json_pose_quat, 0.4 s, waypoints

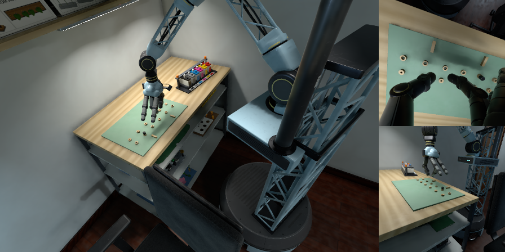R 598 344 909, -4 6 -100, -56 82 7, 27, tips 0 -26 176, 30 125 157, 0 24 178, -30 123 158. Base. Camera -237 684 1606, 60 -38 -70, -61 -79 -9
{"arm": {"position": [0.598, 0.344, 0.909], "rotation": [0.010, 0.296, -0.955, -0.032], "gripper": 0.027, "thumb": [0.000, -0.026, 0.176], "index": [0.030, 0.125, 0.157], "middle": [0.000, 0.024, 0.178], "ring": [-0.030, 0.123, 0.158]}, "base": [0.000, 0.000, 0.000]}

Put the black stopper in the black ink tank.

{"arm": {"position": [0.545, 0.476, 0.887], "rotation": [0.009, 0.296, -0.955, -0.033], "index": [0.030, 0.125, 0.156], "ring": [-0.030, 0.125, 0.157]}}
